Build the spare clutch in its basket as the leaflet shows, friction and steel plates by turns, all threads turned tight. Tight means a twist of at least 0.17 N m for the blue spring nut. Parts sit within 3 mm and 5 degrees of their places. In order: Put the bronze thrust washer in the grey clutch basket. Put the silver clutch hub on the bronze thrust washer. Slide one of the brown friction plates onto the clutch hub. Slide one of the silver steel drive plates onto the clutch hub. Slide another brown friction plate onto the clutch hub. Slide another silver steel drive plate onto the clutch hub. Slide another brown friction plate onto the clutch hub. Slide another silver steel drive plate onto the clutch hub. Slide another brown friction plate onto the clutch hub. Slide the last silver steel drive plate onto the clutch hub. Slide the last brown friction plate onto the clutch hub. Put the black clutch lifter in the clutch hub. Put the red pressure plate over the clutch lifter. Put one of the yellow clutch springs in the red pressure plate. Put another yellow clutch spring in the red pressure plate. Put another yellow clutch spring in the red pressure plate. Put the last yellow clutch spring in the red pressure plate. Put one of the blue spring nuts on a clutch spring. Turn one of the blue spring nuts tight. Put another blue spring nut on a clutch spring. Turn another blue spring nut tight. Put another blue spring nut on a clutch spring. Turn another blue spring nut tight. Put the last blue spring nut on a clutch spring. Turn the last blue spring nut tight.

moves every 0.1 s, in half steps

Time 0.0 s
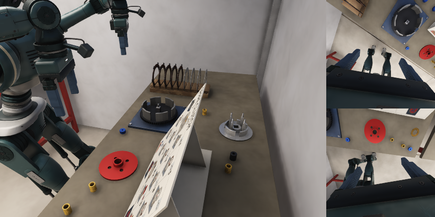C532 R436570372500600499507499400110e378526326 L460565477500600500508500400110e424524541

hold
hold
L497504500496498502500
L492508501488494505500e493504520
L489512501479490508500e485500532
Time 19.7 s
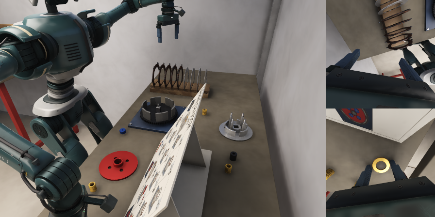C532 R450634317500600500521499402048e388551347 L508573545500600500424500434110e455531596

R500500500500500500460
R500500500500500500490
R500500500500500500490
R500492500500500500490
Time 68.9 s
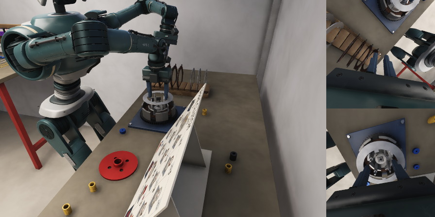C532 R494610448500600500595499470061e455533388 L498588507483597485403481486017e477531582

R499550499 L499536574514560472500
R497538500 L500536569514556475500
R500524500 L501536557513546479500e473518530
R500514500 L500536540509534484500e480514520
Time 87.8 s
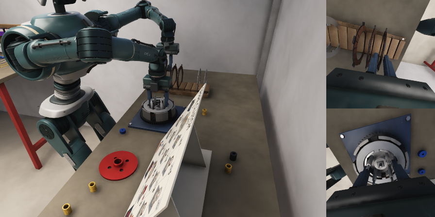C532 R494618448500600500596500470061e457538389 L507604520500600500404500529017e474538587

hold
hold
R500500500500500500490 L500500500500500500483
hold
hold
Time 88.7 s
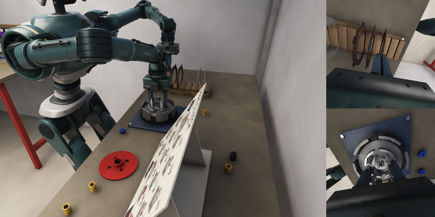C532 R494618448500600500596500470051e457538389 L507604520500600500404500529003e475537587

R500484500 L500500500501500499500
R500466500501500501500 L498498496504500498500
R500446500504502501500 L497496492511500496500
R500436503511508499500 L495492485517500496500
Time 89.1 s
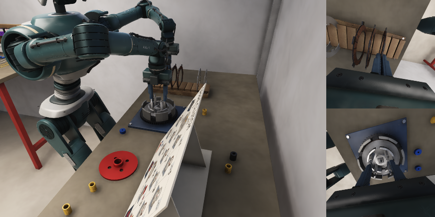C532 R494609449500600502595501469051e455535387 L506604520501600505404500529004e476537585

R500434506525514498500e474480463 L493488478518500495500
R503438508541522499500 L491476476518500495500
R504440511554530497500 L492460479512500495500
R504444514559534496500 L493450478503492500500
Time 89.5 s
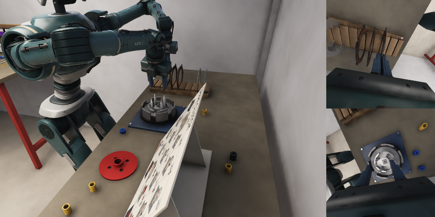C532 R495595450505594534588511454051e448534376 L505598515504599516404500528003e481531578

R505444515562536496500 L494450476496482507500
R508446515562534496500e445534438 L494456465491468513500
R506448511556532497500e449532449 L490466448484452518500
R506456508545526497500 L489472434481444521500e514486472
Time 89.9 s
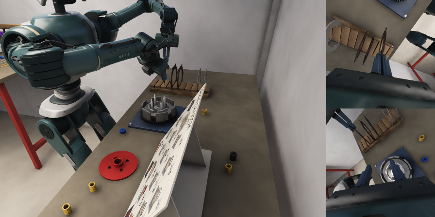C532 R496584453520571567576532443051e436542362 L503589506490599506400490500003e483528574

R503470505531518498500 L490476430480440522500e514492475
R503484503517510499500 L491478428479438524500e510498482
L490480430477436525500e508502488
R499500501503500500500 L491478428479436524500
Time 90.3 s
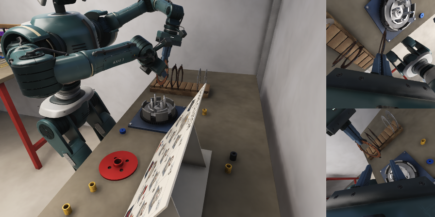C532 R497581454525563573572538442051e432545358 L501584491475595482414470459003e485527569

L493476427479436524500
L494476425479438524500
L496474427479438524500e500500500
L497476431477440523500e496496504
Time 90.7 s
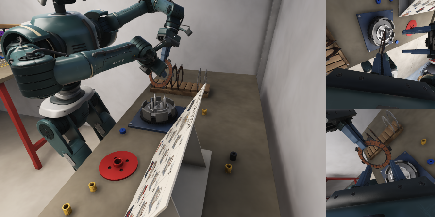C532 R497581454525563574573538443051e432545358 L500579475473585455448448432003e486528568

L498478436479442521500
L500482449484454518500
L499486465489470512500
L499492480495482506500
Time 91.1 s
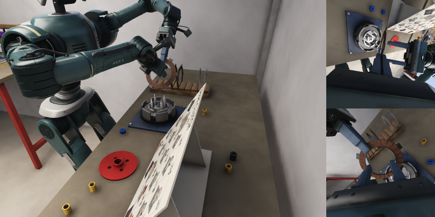C532 R497581454525563574573538443051e432545358 L500575465480577439475436427003e486527568

hold
hold
hold
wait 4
R504504504499498499500 L500502500
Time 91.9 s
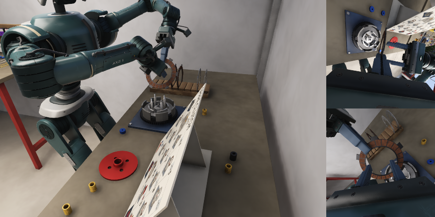C532 R497581454525563574573538443051e432545358 L500575464481577439477436427003e486527568

R506508508498496496500
R508512512
R507514514500498497500
R505512512
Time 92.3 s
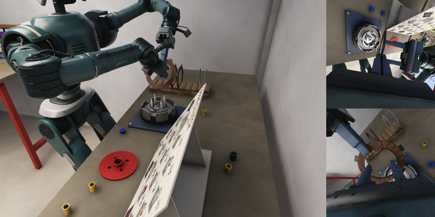C532 R498583456525563574575536444051e435546360 L500576464481577439477436427003e486527568

R503508508
hold
hold
hold
R500500500500500500527
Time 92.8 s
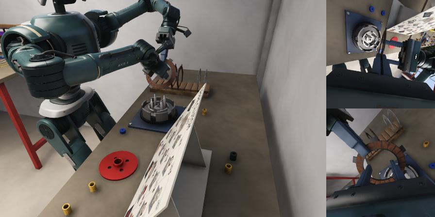C532 R498584457525563574575536444051e435547361 L500576464481577439477436427003e486527568

R499500499
hold
hold
hold
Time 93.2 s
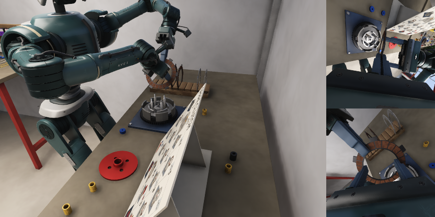C532 R498584457525563574575536444073e435547360 L500576464481577439477436427003e486527568

hold
L500498500499500501514
hold
hold
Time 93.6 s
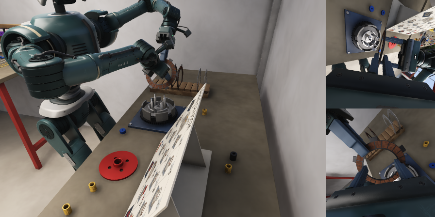C532 R498584457525563574575536444074e435547360 L500575464480576439477436427017e486527568

R500500500
L500500503
R500504497 L502494507
R498508496499498499500 L505488512501502499500
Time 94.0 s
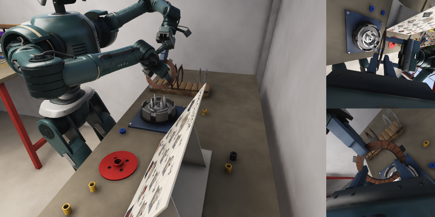C532 R498585457525563574575536444074e435547360 L500575465480576439477435427017e486527569

R495516490489492501500 L516484525502510494500
R493526486477488501500 L526488537504520490500
R493532486460480502500 L538504547508534485500e503506500
R491538486448474505500 L550520552513546479500e510506485
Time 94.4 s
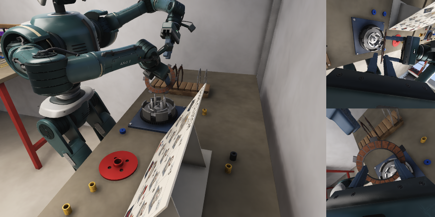C532 R497590454518575564580527446074e438544363 L506573472477580444462440429017e485528570

R491540484439470505500 L557532553514556475500e516506476
R490540481437468505500 L561538554514560472500
R493536481437468505500e550450576 L563538556515562471500
R495538482442470505500e546460578 L566538556515562471500
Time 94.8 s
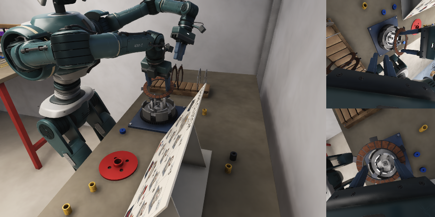C532 R495599451504596526590508458074e449534377 L519581484474590464425458449017e489530565

R495542485454476504500 L566540556515562471500
R496548489466484502500 L567540554515562471500
R497556495482492500500 L567538554515562471500
R499558499494496500500 L568538553515560471500e508506485
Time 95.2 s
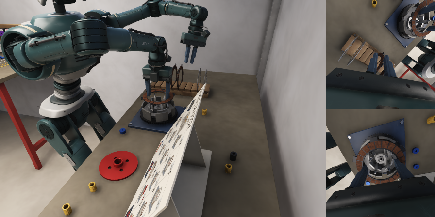C532 R494609448500600500595500469074e455533388 L533589497482597485403480486017e492533560

R497550500 L567538551514558472500e505502488
R499536501500500500500 L562536544513554474500
R500520500 L547538534510542480500
R500510500 L531540522506528487500
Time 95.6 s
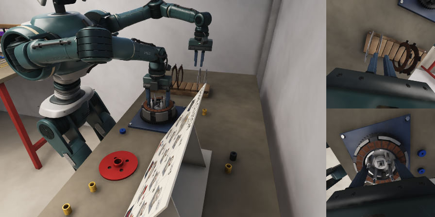C532 R494617448500600499595500470074e457538389 L545597506497600498403497523017e493535558

R500504500 L515538513504514493500
L506532505
L500524500
L500516500
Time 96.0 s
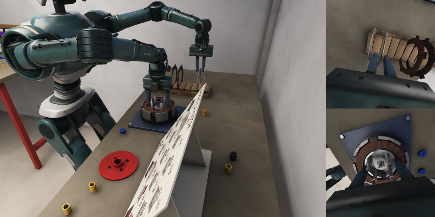C532 R494618448500600500595500470074e457538389 L548604508500600500404500529017e494538559

hold
L500502500
hold
hold
R500500500500500500490 L499500499500500500483
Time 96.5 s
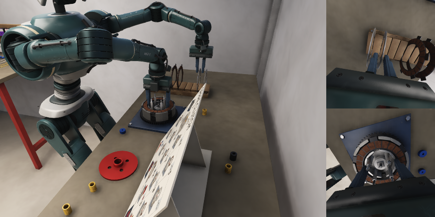C532 R494618448500600500595500470074e457538389 L548605508500600500404500529017e494538559

R500500500500500500490
R500500500500500500490
R500500500500500500488
hold
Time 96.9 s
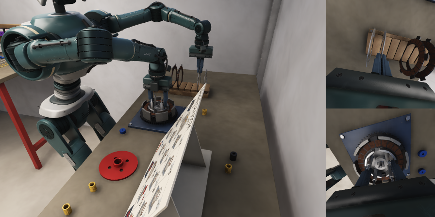C532 R494618448500600500595500470052e457538389 L547605508500600500404500529002e494538559

hold
R500494500
R500486500 L500496500
R500470500e494480498 L500486500
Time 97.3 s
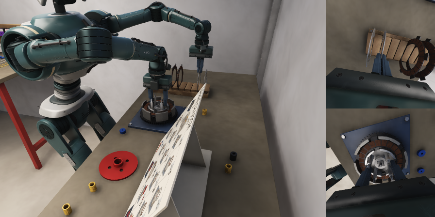C532 R494616448500600500595500470052e457537389 L547605508500600500404500529002e494538559

R500452500503500500500e490470494 L499470501
R501440501511500496500 L497454497499498501500
R502436504522500493500 L494444489497494503500
R503436508535502488500 L487450470495482509500
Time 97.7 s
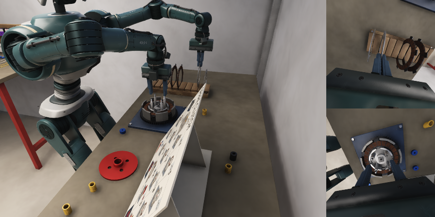C532 R495603449504599511595500470052e453532384 L546595506498600499403499525002e493535559

R505438512549502484500 L478466446492468515500e507484468
R507442514558500482500 L469488427489454522500e513492458
R507442514563500481500 L461502412487442526500
R507442514560500481500e444546434 L449502410485436529500
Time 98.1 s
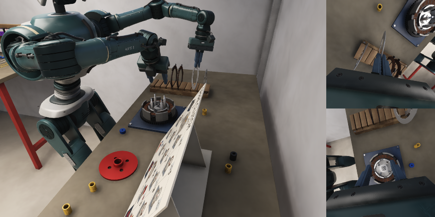C532 R496590452517584551595500469052e441538367 L539593490484598487402483489002e495534551

R505446512556500482500 L438492419483434531500
R504456511544502486500 L428476434483434531500
R502470507531502490500 L416466447483434531500e485488541
R502482504517500493500 L409456454483434531500
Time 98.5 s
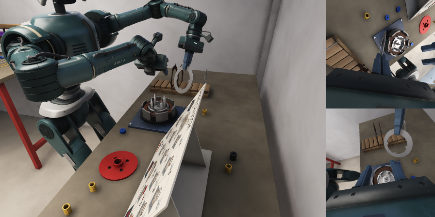C532 R497581453525564573595499468052e433547359 L523588476475590465424459449002e494533555

L407452457483434531500
L411452459485436529500
L418456462485440529500
L433464470487450523500e475480534
